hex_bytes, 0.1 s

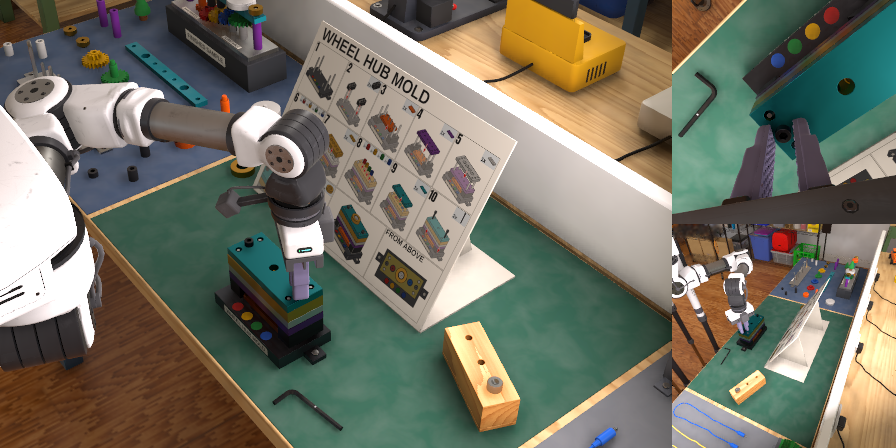R -49 867 923, 0 100 0, -20 0 98, 17. Base. Camera 1861, 0 64 77, 100 0 0

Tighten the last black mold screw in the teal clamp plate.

8037FA7FB8057FF588CD2800800800
